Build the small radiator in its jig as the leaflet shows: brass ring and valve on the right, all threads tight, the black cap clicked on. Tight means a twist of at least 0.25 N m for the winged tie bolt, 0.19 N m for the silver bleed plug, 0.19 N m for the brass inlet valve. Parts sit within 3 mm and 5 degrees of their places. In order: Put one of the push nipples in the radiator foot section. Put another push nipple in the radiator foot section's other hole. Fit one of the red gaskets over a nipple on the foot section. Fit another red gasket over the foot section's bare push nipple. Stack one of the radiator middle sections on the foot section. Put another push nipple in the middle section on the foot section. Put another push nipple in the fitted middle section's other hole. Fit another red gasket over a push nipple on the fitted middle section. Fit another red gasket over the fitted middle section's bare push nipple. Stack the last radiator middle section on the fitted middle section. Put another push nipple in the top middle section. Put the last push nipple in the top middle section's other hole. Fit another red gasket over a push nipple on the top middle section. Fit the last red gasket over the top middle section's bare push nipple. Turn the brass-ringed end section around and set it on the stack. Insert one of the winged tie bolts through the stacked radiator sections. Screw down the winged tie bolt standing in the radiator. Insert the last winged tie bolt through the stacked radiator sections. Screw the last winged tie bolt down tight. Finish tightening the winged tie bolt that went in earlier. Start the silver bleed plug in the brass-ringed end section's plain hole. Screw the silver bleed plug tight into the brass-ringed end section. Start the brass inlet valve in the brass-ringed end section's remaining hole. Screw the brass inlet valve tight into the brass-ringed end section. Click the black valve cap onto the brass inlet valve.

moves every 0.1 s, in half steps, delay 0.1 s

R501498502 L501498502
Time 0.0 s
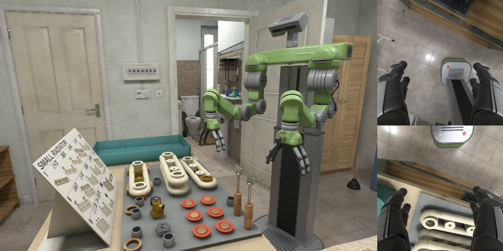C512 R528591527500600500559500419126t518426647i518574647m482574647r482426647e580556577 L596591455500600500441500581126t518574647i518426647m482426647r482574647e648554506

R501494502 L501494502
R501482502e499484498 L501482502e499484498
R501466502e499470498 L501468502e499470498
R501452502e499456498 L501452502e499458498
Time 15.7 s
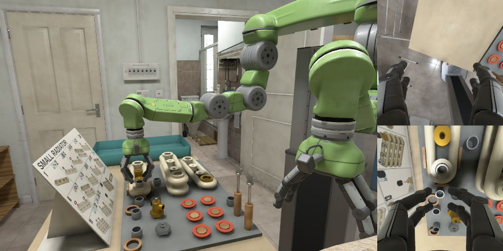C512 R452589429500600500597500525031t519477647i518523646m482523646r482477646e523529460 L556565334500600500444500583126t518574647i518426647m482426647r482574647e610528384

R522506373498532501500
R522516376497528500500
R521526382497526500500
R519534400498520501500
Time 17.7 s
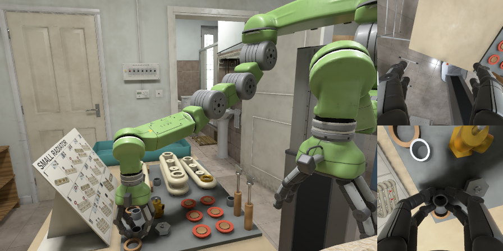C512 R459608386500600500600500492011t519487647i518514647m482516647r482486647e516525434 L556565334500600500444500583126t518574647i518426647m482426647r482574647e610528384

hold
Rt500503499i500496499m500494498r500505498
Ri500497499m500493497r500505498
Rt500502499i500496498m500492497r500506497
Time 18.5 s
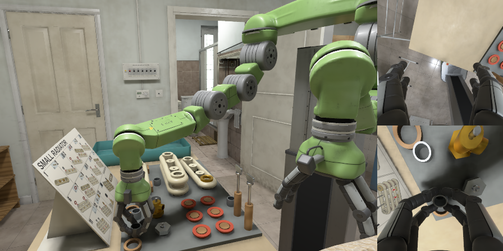C512 R459605387500600500600500492005t519490644i518511644m482513645r482488645e517525436 L556565334500600500444500583126t518574647i518426647m482426647r482574647e610528384

R486436594
R481450612
R478466621m500493497
R477476622
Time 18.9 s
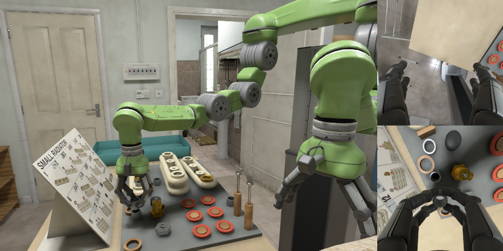C512 R455592403499600499600501492005t519490645i518511645m482513646r482487646e520529447 L556565334500600500444500583126t518574647i518426647m482426647r482574647e610528384

R477484622t500502499
R478490624
R478494624
R478496624
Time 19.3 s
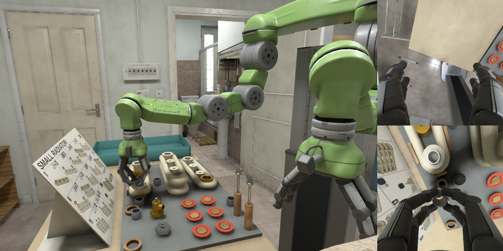C512 R450588428499600499600500492005t519490645i518511645m482513645r482487646e521531459 L556565334500600500444500583126t518574647i518426647m482426647r482574647e610528384

R478500624
R478502624
R477504622
R477504622
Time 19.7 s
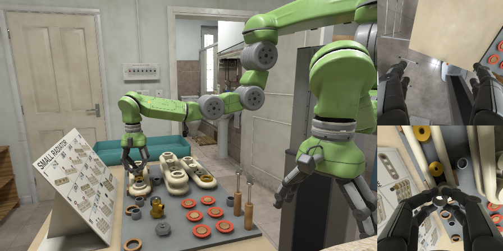C512 R444588457500600499600500492005t519490645i518511645m482513645r482487646e520531473 L556565334500600500444500583126t518574647i518426647m482426647r482574647e610528384

R478508621
R477508620
R479514618
R479514618
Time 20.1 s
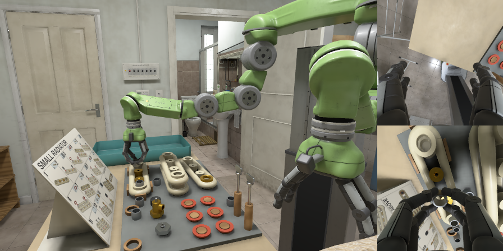C512 R439590482500600499600500492005t519490645i518511645m482513645r482487646e515530483 L556565334500600500444500583126t518574647i518426647m482426647r482574647e610528384

R482516609
R485514589
R492512557
R499504526
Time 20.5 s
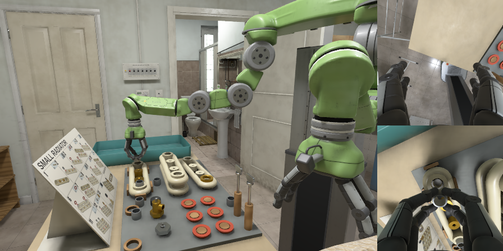C512 R435594503501600500600499492005t519490645i518511645m482513645r482487646e510528491 L556565335500600500444500583126t518574647i518426647m482426647r482574647e610528384

R502498503
hold
hold
hold
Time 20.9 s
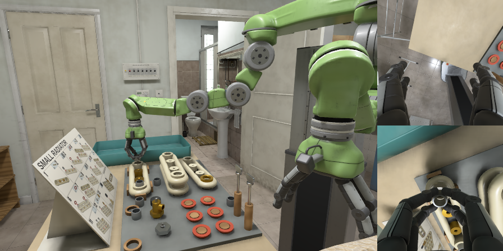C512 R434595504500600500600500492005t519490645i518511645m482513645r482487646e511528491 L556565334500600500444500583126t518574647i518426647m482426647r482574647e610528383

hold
hold
hold
hold
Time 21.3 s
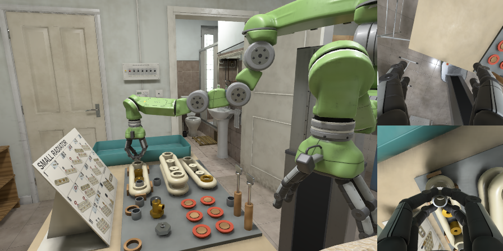C512 R434595504500600500600500492005t519490645i518511645m482513645r482487646e511528491 L556565334500600500444500583126t518574647i518426647m482426647r482574647e610528384

hold
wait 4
R504508499498502501500
R504520499
R504526499
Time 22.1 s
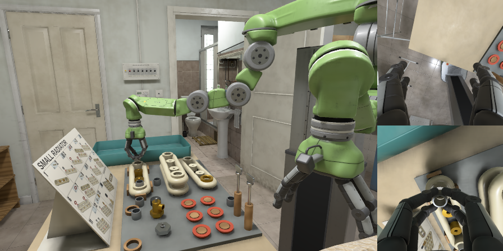C512 R434595504500600500600500492005t519490645i518511645m482513645r482487646e511528491 L556565334500600500444500583126t518574647i518426647m482426647r482574647e610528384

R503520500
R504510499
hold
hold
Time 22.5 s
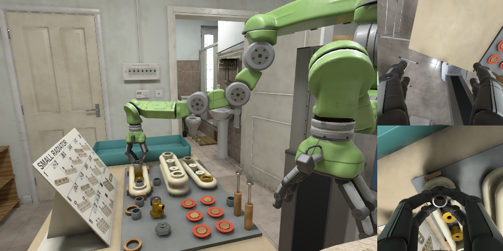C512 R435600504500600499600500491005t519490645i518510645m482513645r482487646e511530491 L556565334500600500444500583126t518574647i518426647m482426647r482574647e610528384

R503498498i500496498r500507497
R502500499t500499499i500500499m500497498r500503498
Rt500492501i500507501m500505500r500496500
Rt499488502i500512502m500510501r500491501
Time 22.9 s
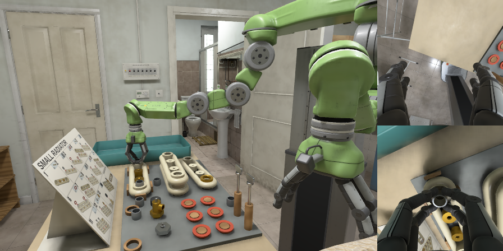C512 R434601504500600499600500491005t519489645i518511644m482513645r482487646e511530491 L556565334500600500444500583126t518574647i518426647m482426647r482574647e610528384

Rt499489502i500512502m500510502r500490501
R504498499t499491501i500507501m500507501
Rt500494500
Rt500499500r500499500
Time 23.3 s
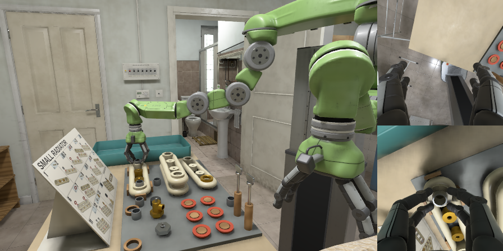C512 R435600504500600499600500491031t518476647i518523646m482522646r482478646e511530491 L556565334500600500444500583126t518574647i518426647m482426647r482574647e610528383

Rt500502500
hold
R504494499t500497500i500504500m500506501r500495501
R508472494t500491500i500510500m500512501r500488501
R516448484t500488500i500512500m500513500r500486500
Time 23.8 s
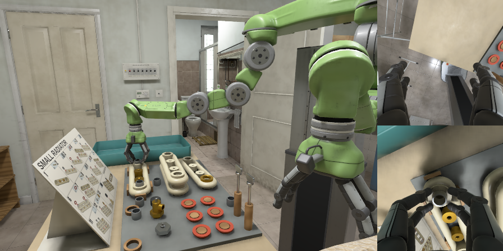C512 R435600504500600499600500491032t518476647i518524646m482524646r482477646e511530491 L556565334500600500444500583126t518574647i518426647m482426647r482574647e610528383

R536436454m500508500r500491500
R561440424i500505500
R578450403
R582460395
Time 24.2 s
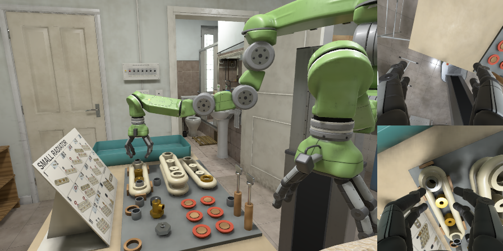C512 R443588493499600500600501491055t518464647i518535646m482535647r482464647e523533485 L556565334500600500444500583126t518574647i518426647m482426647r482574647e610528383

R584470393500498497500
R584480393500496497500
R585488392499492496500
R585494392499486496500
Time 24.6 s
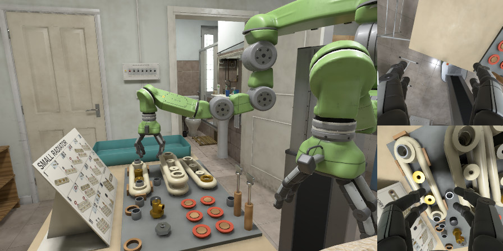C512 R458582474498600500600502493055t518464647i518535647m482535647r482464647e535535479 L556565334500600500444500583126t518574647i518426647m482426647r482574647e610528383

R585502392498482497500
R585510392499480498500
R585520392499480498500
R585532395499478498500
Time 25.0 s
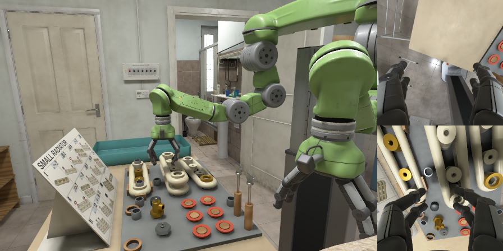C512 R475583452499600500600501504055t518464647i518535647m482535647r482464647e548538474 L556565334500600500444500583126t518574647i518426647m482426647r482574647e610528383

R579550401498478497500
R572562409499480498500
R558566427499486498500
R542560448499490498500
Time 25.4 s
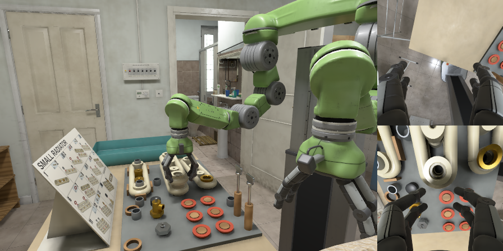C512 R491592432499600500598501518055t518464647i518535647m482535647r482464647e556544471 L556565334500600500444500583126t518574647i518426647m482426647r482574647e610528383

R525538473
R511516492
hold
hold
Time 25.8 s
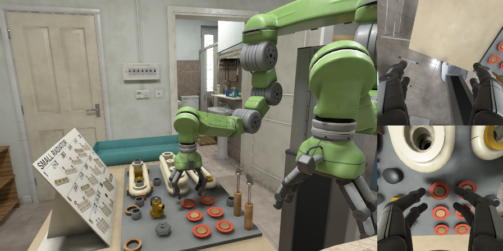C512 R497600424500600501597500523055t518464647i518535647m482535647r482464647e558547471 L556565334500600500444500583126t518574647i518426647m482426647r482574647e610528383

hold
hold
R498500501
hold
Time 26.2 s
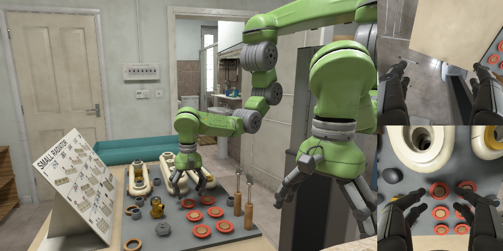C512 R497600425500600500597500523055t518464647i518535647m482535647r482464647e558547471 L556565334500600500444500583126t518574647i518426647m482426647r482574647e610528383

R500500503
hold
hold
hold
Re504476502
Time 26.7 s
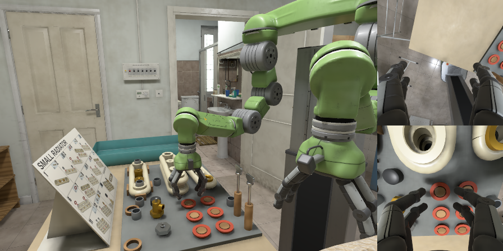C512 R496601425500600500597500523055t518464647i518535647m482535647r482464647e558548471 L556565334500600500444500583126t518574647i518426647m482426647r482574647e610528383

Re504476502
hold
hold
hold
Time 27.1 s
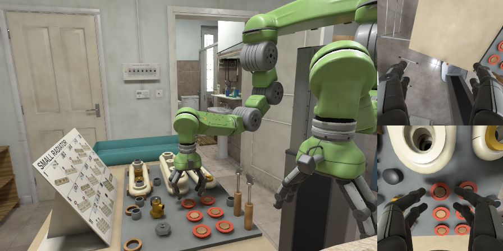C512 R496600425500600500597500523055t518464647i518535647m482535647r482464647e558545471 L556565334500600500444500583126t518574647i518426647m482426647r482574647e610528383

R503524500500494500500
R503546500500490500500
R503548500500492500500e503512500
R501536502t500503500i500497500m500497500r500503500e501506502
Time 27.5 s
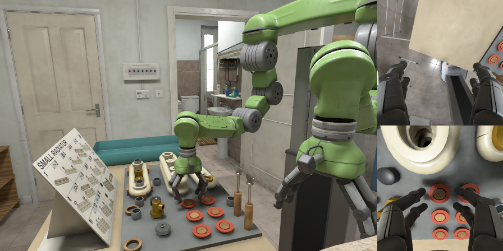C512 R497607425500600500596500527055t518464647i518535647m482535647r482464647e558547471 L556565334500600500444500583126t518574647i518426647m482426647r482574647e610528383

R501520502t500505500i500495500m500495500r500505500
R503508500498500501500t500505500m500495500r500505500
Rt500505500i500495500m500494500r500506500
Rt500505500i500495500m500495500r500506500
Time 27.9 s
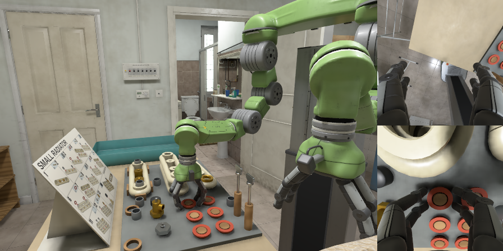C512 R497611424500600500596500528046t518469647i518531647m482531647r482469647e558548471 L556565334500600500444500583126t518574647i518426647m482426647r482574647e610528383

Rt500504499i500495499m500494499r500506499
Rt500510498i500486497m500485496r500514496
R501498502t500514496i500480494m500478493r500520493
R501486502t500512497i500484496m500482495r500517495
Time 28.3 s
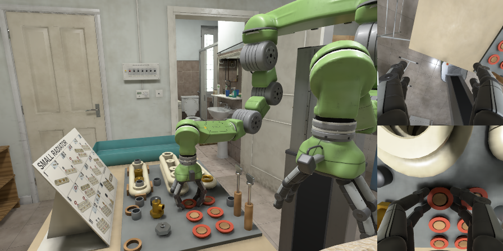C512 R497611424500600500596500528037t518473646i518526646m482527647r482474646e558548471 L556565334500600500444500583126t518574647i518426647m482426647r482574647e610528383

R500470503t500509498i500489497m500486496r500513497
R493448505t500505498i500494498m500491497r500508498
R483428510t500503499i500497499m500495499r500504499
R460416519t500502499i500498499r500504499
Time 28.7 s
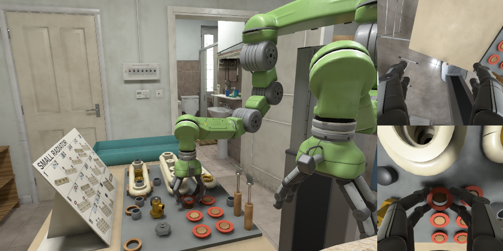C512 R496603425500600500596500528037t519473646i518526646m482527646r482474646e558545471 L556565334500600500444500583126t518574647i518426647m482426647r482574647e610528383

R436416531t499504499i500495499m500492499r500506499
R413430540t499507498i500490498m500488497r500510497
R401450547t500509498i500488497m500486496r500513497
R394472551t500509498i500489497
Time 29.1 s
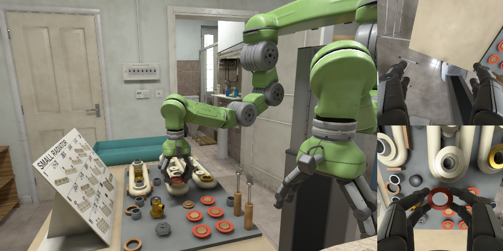C512 R481588432500600499596500528037t518473646i518526646m482527646r482474646e546537468 L556565334500600500444500583126t518574647i518426647m482426647r482574647e610528383

R392492552t500508498i500490497r500512497
R394514551i500491498m500488497r500510497
R403534547t499506498i500492498m500490497
R424548537i500493499r500509498
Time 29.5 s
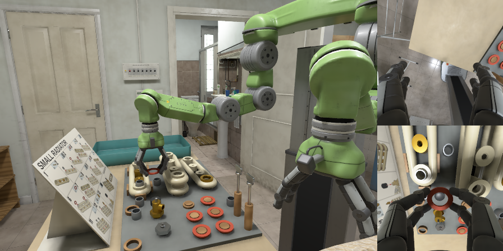C512 R461587441501600500596499528036t519473646i518526646m482527646r482474646e533533467 L556565334500600500444500583126t518574647i518426647m482426647r482574647e610528384

R450548526r500508498
R477532512i501492498r501509498
R495512503t500507498i501490497m501488497r501510497
Rt500508498
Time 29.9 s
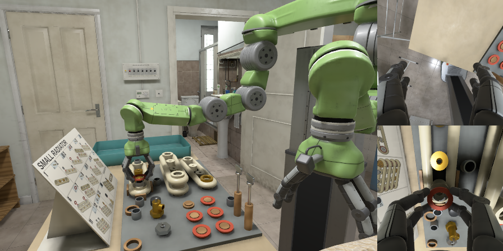C512 R449595446501600500596499528037t518473646i518526646m482527646r482474646e523534467 L556565334500600500444500583126t518574647i518426647m482426647r482574647e610528384

Rm501487497r501511497
Rt500505499i501495499m501492498r501507499
Ri501495499m501492498r501507499
Ri501495499m501492498r501507499
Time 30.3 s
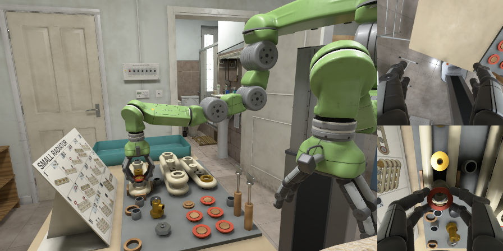C512 R449596446500600500596500528037t519473646i518526646m482527646r482474646e524534467 L556565334500600500444500583126t518574647i518426647m482426647r482574647e610528384

Rt499505499i501494499
hold
hold
hold
Ri501495499m501493499r501507499
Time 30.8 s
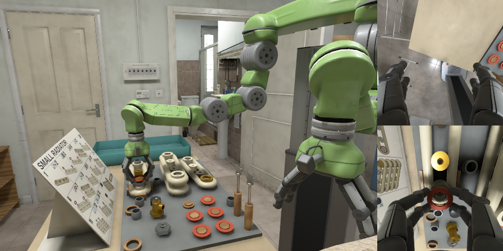C512 R449596446500600500596500528037t518473646i518526646m482527646r482473646e524534467 L556565334500600500444500583126t518574647i518426647m482426647r482574647e610528384

R503498500
Rt500505499i501495499m501493499r501506499
Ri501495499m501492498r501506498
Rt500504499i501496499m501493498r501506498
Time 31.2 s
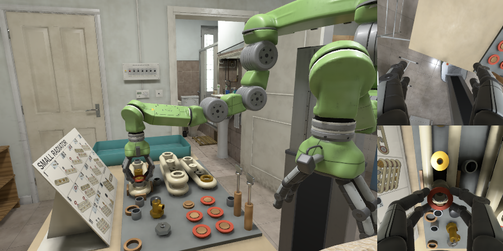C512 R449596446500600500596500528037t518473646i518526646m482527647r482473647e524534467 L556565334500600500444500583126t518574647i518426647m482426647r482574647e610528384

Ri501496499m501493498r501505499
R503500500i501496499m501494498r501505499
R503510500i501495499m501493499r501505499
R502522499i501495499m501492499r501506499
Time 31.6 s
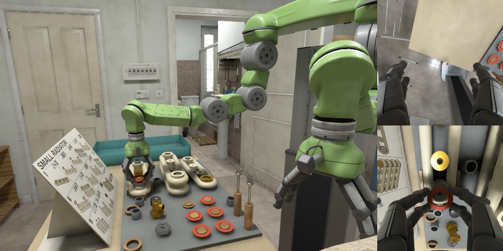C512 R449597446500600500596500528038t519473646i518526646m482527646r482473646e524535467 L556565334500600500444500583126t518574647i518426647m482426647r482574647e610528384

R502528499i501494499m501492499r501506499
R501524502i501494499m501492498r501506499
R503514500i501495499m501493498r501506499
Ri501496499m501493498r501506499
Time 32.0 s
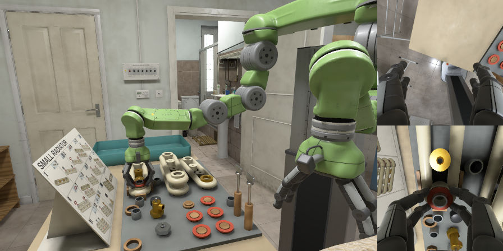C512 R449602446500600500596500528038t519473646i518526646m482527647r482473647e523536467 L556565334500600500444500583126t518574647i518426647m482426647r482574647e610528384

Rt499503499i501497499m501495499r501505499
Ri501497499m501494499r501505499
Rt500503499i501497499m501496499r501504499
R501500502t500501500i500499500m500498500r500501500
Rt501500500i500501500m500501500r500499500
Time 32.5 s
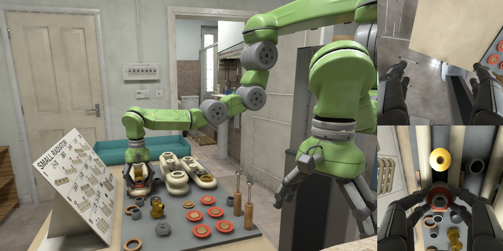C512 R449602446500600500596500528038t518472646i518526646m482527647r482473647e524536467 L556565334500600500444500583126t518574647i518426647m482426647r482574647e610528384

R503500500t500499500i500501500m500501500r500499500
Rt500498500i500502500m500502500r500498500
Rt500497500i500502500m500502500r500497500
Rt500494500i500506500m500506500r500494500
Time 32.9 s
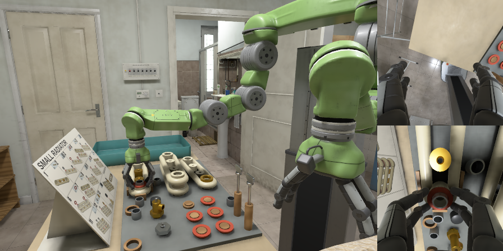C512 R449602446500600500596500528041t519471646i518528646m482529647r482471647e524537467 L556565334500600500444500583126t518574647i518426647m482426647r482574647e610528384

Ri500506500
Rr500496500
hold
hold
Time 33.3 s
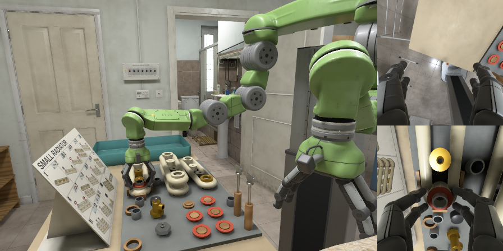C512 R449602446500600500596500528053t519465646i518534646m482534647r482466647e524537467 L556565334500600500444500583126t518574647i518426647m482426647r482574647e610528384

R506470501t500499500i500502500m500501500r500498500
R514442500
R545426490r500499500
R581430479500502500500
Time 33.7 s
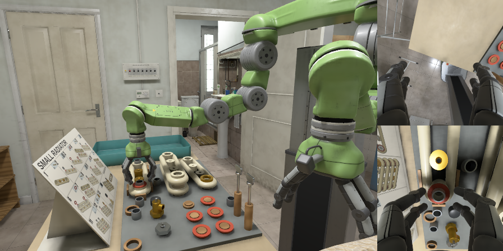C512 R451595446500600500596501528055t519465646i518535646m482535647r482464647e525535468 L556565334500600500444500583126t518574647i518426647m482426647r482574647e610528384

R607448470
R620468468500502497500
R624486468500504497500
R624500468
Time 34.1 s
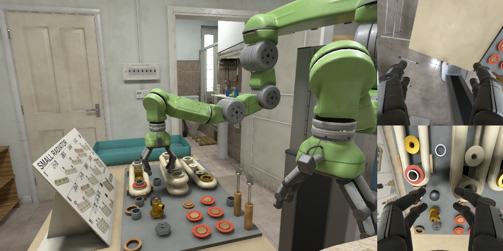C512 R473585440499600499596502526056t519464646i518536646m482535647r482464647e541536469 L556565334500600500444500583126t518574647i518426647m482426647r482574647e610528384

R624514468500502497500e587508522 Le499502498
R622526467500502497500
R617540471500502497500
R611552473500502497500
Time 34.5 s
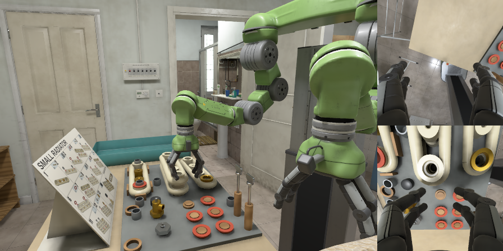C512 R497589433498600500597502524056t519464646i518536646m482535647r482464647e560539474 L556565334500600500444500583126t518574647i518426647m482426647r482574647e610528383

R590556478
R563554485
R534534493499502498500
hold
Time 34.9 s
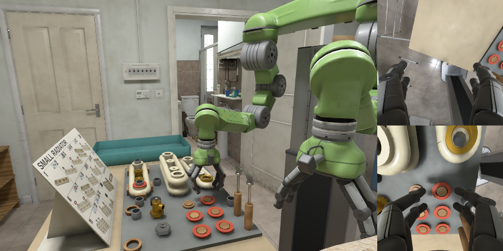C512 R514600429499600501597501523056t519464646i518536646m482535647r482464647e570545480 L556565334500600500444500583126t518574647i518426647m482426647r482574647e610528383

R503500500499500498500
hold
hold
hold
hold
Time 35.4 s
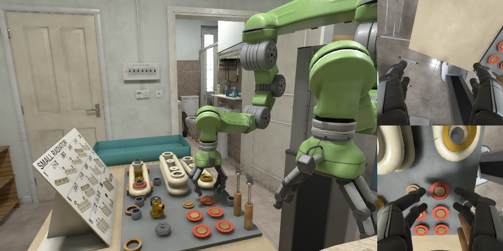C512 R514600429500600500597500523056t519464646i518536646m482535647r482464647e571545481 L556565334500600500444500583126t518574647i518426647m482426647r482574647e610528383

hold
hold
hold
R500500503
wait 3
R501524502
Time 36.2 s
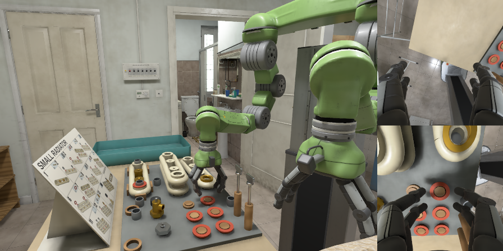C512 R514600429500600500597500523056t519464646i518536646m482535647r482464647e571545481 L556565334500600500444500583126t518574647i518426647m482426647r482574647e610528383

R498546501
R500550503
R501536502t500502500i500497500m500497500r500503500
R503522500t500505500i500495500m500495500r500505500
